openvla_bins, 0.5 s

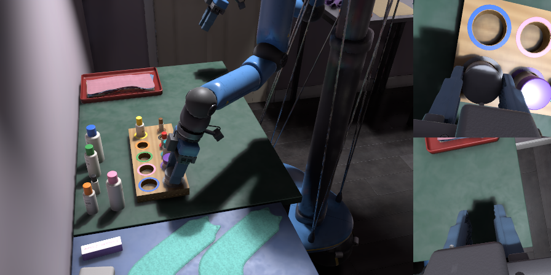R -7 -428 1507, -49 76 43, -23 -58 78, 30. L -89 94 1061, -34 80 49, -24 -58 78, 45. Base. Camera 1565, 1 -80 -60

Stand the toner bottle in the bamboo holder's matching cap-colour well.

128 128 128 128 128 128 82 128 126 128 128 128 128 164 128 128 128
